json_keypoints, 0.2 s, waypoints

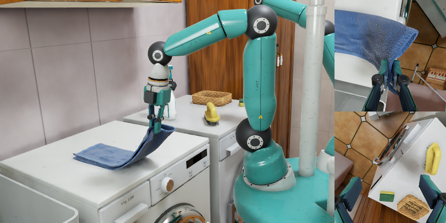R 474 -60 299, 0 0 -100, 21 98 0, 96. L 156 486 149, 11 11 -99, -71 -69 -15, 6. Camera -825 674 469, 94 -22 -26, -24 -97 -5
{"right": {"points": [474.1, -60.0, 418.9, 462.3, -116.5, 298.8, 486.5, -3.1, 299.0]}, "left": {"points": [143.3, 472.7, 267.7, 147.2, 476.7, 147.1, 165.6, 494.7, 151.2]}}

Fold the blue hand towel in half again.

{"right": {"points": [475.7, -59.6, 418.9, 463.9, -116.0, 298.8, 486.6, -2.3, 299.1]}, "left": {"points": [158.0, 487.9, 310.4, 158.7, 488.5, 189.8, 176.5, 505.9, 192.6]}}
